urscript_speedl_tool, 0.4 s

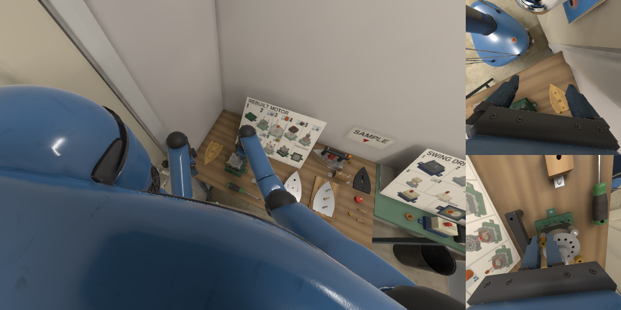R 59 801 398, 0 100 0, -49 0 -87, 16. L -208 746 327, 0 100 0, -47 0 88, 94. Base. Camera 903, 0 89 46, 100 0 0

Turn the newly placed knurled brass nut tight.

speedl(in_tool([-0.001, -0.002, 0.001, 0.00, 0.00, 2.16]), a=5) # right
rq_move(228) # right
speedl(in_tool([0.000, 0.000, 0.000, 0.00, 0.00, 0.00]), a=5) # left
rq_move(1) # left
set_base([0.000, 0.000, 0.000])
